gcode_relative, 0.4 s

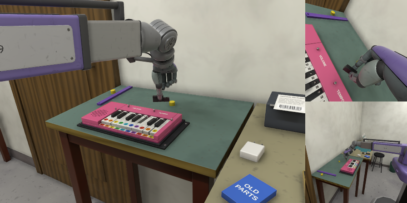R 706 -140 937, -1 0 -100, 93 37 -1, 0, tips 19 41 122, 19 62 122, 7 36 87, -9 32 78, -18 32 70. Base. Camera 31 -453 1214, 83 42 -37, 43 -90 -7

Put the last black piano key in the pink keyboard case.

G91 G1 X-50.4 Y2.4 Z0.3 A0.3 B0.4 C32.2 S0.0
